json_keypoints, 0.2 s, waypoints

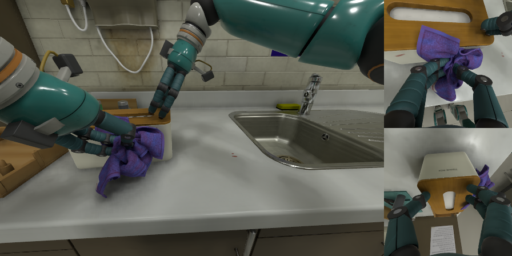R 525 28 990, -8 49 -87, -100 -6 6, 70, tips 0 -44 146, 12 43 147, -12 43 147. L 426 96 945, 59 -25 -77, -16 -97 19, 3, tips 0 14 145, 12 -5 147, -12 -8 146. Base. Head -7 24. Camera 198 -12 1072, 91 -11 -41, -12 -99 0
{"right": {"points": [534.6, -30.9, 1093.9, 569.2, 30.7, 987.1, 479.9, 25.7, 992.9], "thumb": [0.0, -43.7, 145.7], "index": [11.5, 43.3, 146.7], "middle": [-11.5, 42.7, 146.8]}, "left": {"points": [354.8, 126.4, 1037.0, 423.8, 85.2, 947.2, 427.6, 107.7, 942.7], "thumb": [0.0, 14.0, 145.2], "index": [11.5, -5.0, 146.7], "middle": [-11.5, -7.6, 146.4]}, "base": [0.0, 0.0, 0.000], "head": [-0.121, 0.419]}

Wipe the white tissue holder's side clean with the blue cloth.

{"right": {"points": [534.3, -30.1, 1080.1, 569.8, 30.7, 972.5, 477.9, 25.6, 978.9], "thumb": [0.0, -45.2, 145.6], "index": [11.5, 41.9, 147.6], "middle": [-11.5, 43.1, 146.8]}, "left": {"points": [361.4, 127.3, 1033.6, 430.5, 87.3, 943.5, 433.8, 106.7, 939.7], "thumb": [0.0, -20.5, 123.3], "index": [11.5, 22.0, 130.6], "middle": [-11.5, 19.3, 130.5]}, "base": [-0.1, -0.6, 0.000]}
